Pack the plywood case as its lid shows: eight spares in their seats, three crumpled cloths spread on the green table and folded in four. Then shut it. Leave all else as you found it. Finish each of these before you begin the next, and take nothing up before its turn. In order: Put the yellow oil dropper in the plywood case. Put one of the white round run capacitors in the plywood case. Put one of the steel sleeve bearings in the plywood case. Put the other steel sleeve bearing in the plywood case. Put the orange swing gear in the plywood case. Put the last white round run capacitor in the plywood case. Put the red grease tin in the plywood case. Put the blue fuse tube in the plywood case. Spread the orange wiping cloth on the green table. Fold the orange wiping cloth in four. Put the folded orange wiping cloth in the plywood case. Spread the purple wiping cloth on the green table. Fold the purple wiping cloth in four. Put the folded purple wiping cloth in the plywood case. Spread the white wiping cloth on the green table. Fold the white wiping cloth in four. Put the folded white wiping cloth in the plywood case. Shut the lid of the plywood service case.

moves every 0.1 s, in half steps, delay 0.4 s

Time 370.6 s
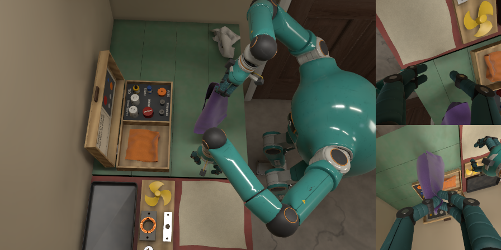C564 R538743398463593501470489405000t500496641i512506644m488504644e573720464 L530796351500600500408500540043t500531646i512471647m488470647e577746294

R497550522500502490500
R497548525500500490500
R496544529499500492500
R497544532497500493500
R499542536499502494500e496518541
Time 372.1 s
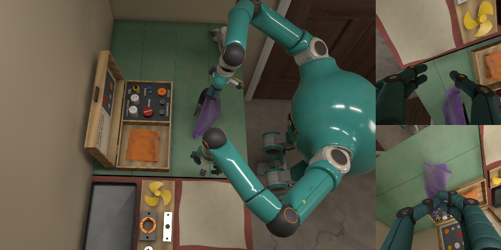C564 R536778418484599500462494408000t500496641i512506644m488504644e565739487 L530796351500600500408500540043t500531646i512471647m488470647e577746294

R501538540501498496500
R500538542500496493500
R500538542500496493500
R500536542500498493500
R500536542501498496500
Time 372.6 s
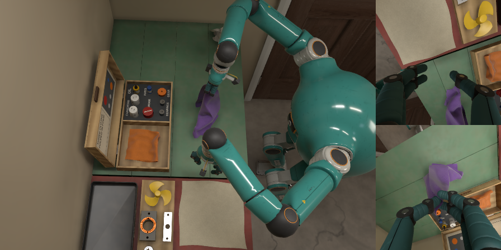C564 R536789428489599500463496407000t500496641i512506643m488504644e567745497 L530796351500600500408500540043t500531646i512471647m488470647e577746294

R500538542501498496500
R500538542500496493500
R500536542500496493500
R500536542502498494500
R500536542501498496500
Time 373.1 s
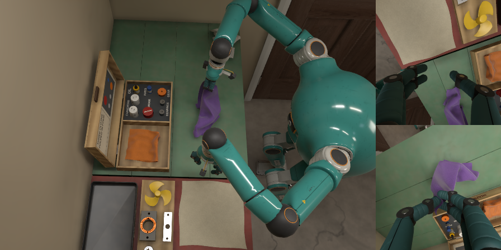C564 R536799440495600500465498406000t500496641i512506643m488505644e570751507 L530796351500600500408500540043t500531646i512471647m488470647e577746294

R500534542500496497500e521512529
R501534544501494498500e524506529
R502534546501494498500
R502534546500494500500
R501532544500494500500
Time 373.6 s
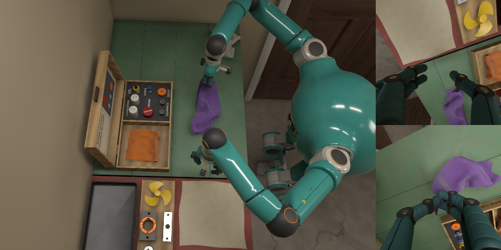C564 R536808451500600500468500405000t500496641i512506643m488505644e574756514 L530796351500600500408500540043t500531646i512471647m488470647e577746294

R501532544500494500500
R501532544500494500500
R501532544500494500500
R502532543
R502526536500496500500
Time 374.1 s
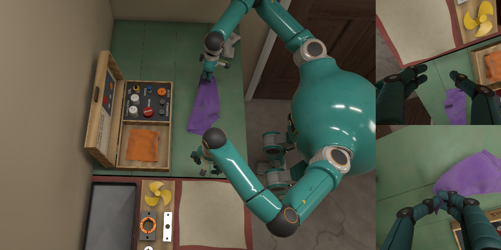C564 R536817463500600500473500404000t500496641i512506643m488505644e581759522 L530796351500600500408500540043t500531646i512471647m488470647e577746294

R500518527
R500510514502498501500
hold
hold
hold
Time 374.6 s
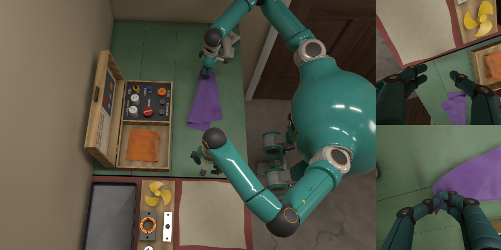C564 R537825473500600500478500403000t500496641i512506643m488505644e587761527 L530796351500600500408500540043t500531646i512471647m488470647e577746294

hold
L503504520500502500500
L509508543500504500500t500499500
L512512562500506500500
L515516572500506500500i500501500m500501500
L516516578500506500500
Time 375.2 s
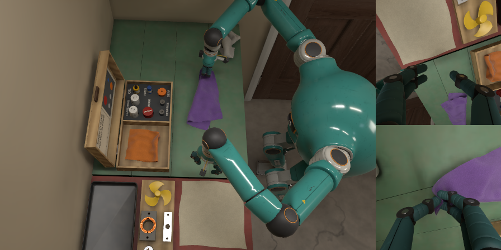C564 R536825473500600500478500403000t500496641i512506643m488505644e587762528 L530797352500600500408500540043t500531646i512471647m488470647e576746295

L517516580500508500500t500498500
L517516580500508500500t500499500m500501500e469494554
L516516578501508498500t500498500i500502500m500501500e471496555
L516516578501508498500t500499500i500501500e474494558
L516518578500506500500i500501500m500501500e475498560
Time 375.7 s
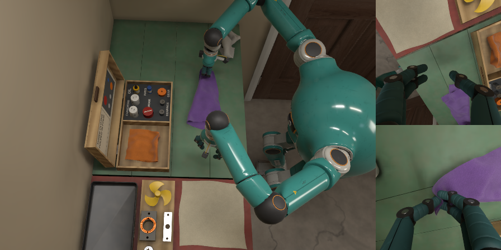C564 R536825473500600500478500403000t500496641i512506643m488505644e587762527 L534800371500600500411500546042t500530646i512471647m488471647e568746306

L515518579502506501500
L516520578502508501500i500501500m500501500
L517526576500508500500
L519530574500506500500
L518536571501504498500
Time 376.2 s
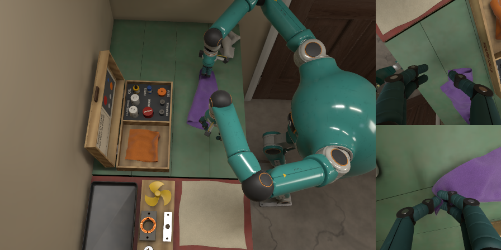C564 R536825473500600500478500403000t500496641i512506643m488505644e587762527 L538805393500600500414500552039t500528646i512472647m488472647e560746322

L518540569501504498500t500499500i500501500m500501500
L516542568500504500500
L517542566498504499500
R500500500498500499500 L514536554500504500500
L510526539
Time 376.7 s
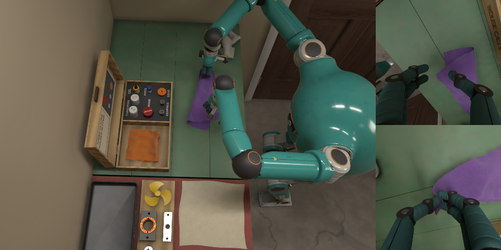C564 R536825473500600500478500403000t500496641i512506643m488505644e587762527 L542814412501600499417501556038t500528646i512473647m488473647e555750340

L505512518501502498500
L504504505
L500500500500500500500
hold
hold
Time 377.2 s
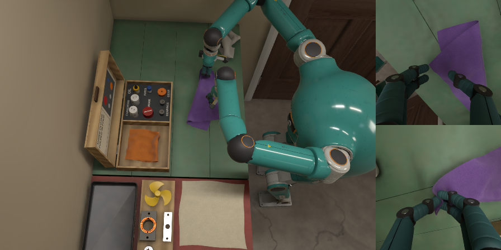C564 R536825473500600500478500403000t500496641i512506643m488505644e587762528 L545822425502600499419502559037t500527646i512474647m488473647e554754352

hold
L502502501500508500500
L502506501500516500500
L502510504500524500500
L501512506500530500500e500504507
L501512506500532500500
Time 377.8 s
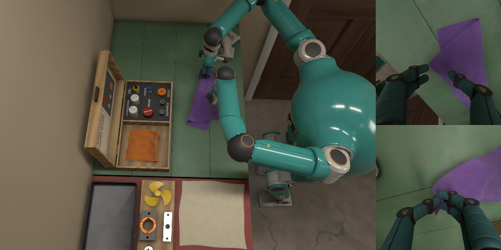C564 R536825473500600500478500403000t500496641i512506643m488505644e587762528 L545822425501600499420502560037t500527646i512474647m488473647e554754352

L502512504500532500500
L504512505500532500500
L504514505500532500500
L501512506500532500500
L501512506502532501500t500501500i500499500
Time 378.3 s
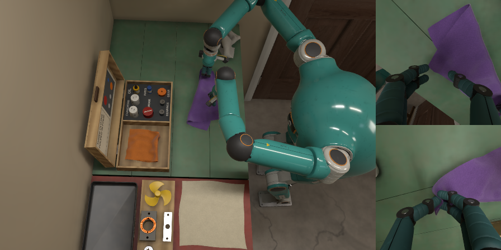C564 R536825473500600500478500403000t500496641i512506643m488505644e587762528 L546825426501600498439502579037t500527646i512474647m488473647e553756354

L502512504502532501500
L502514504500530500500
L501520506500524500500
L501526506500516500500
L500526503
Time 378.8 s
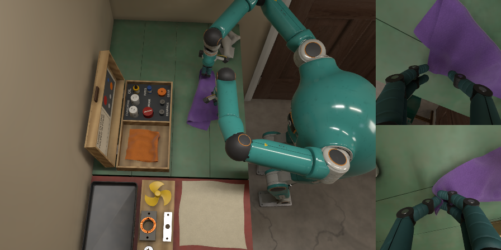C564 R536825473500600500478500403000t500496641i512506643m488505644e587762528 L546828427500600498465502594037t500528646i512473647m488473647e553759355

L500522500
L500512500500500500500
hold
hold
hold
